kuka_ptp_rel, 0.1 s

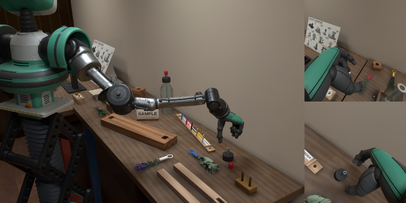R joints -28 52 68 56 69 -64 -38, 160 -816 109, 1 2 -100, 84 -54 0, 62, tips 15 8 125, 24 86 125, 6 86 125, -10 40 66, -21 39 60. L joints 18 21 -15 137 25 -84 63, 450 75 305, 24 -63 -74, -96 -25 -10, 32, tips 15 -14 124, 15 -79 126, 7 -43 74, -10 -40 66, -21 -39 59. Torso joints 344. Base. Camera -949 -1057 724, 82 42 -38, 44 -90 -4

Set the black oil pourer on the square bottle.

R: PTP_REL {A1 -0.07, A2 -0.05, A3 0.06, A4 0.12, A5 0.00, A6 -0.02, A7 0.04}
R: GRIP(62.6)
L: PTP_REL {A1 -0.04, A2 0.02, A3 0.05, A4 0.04, A5 0.03, A6 0.01, A7 -0.01}
L: GRIP(31.7)
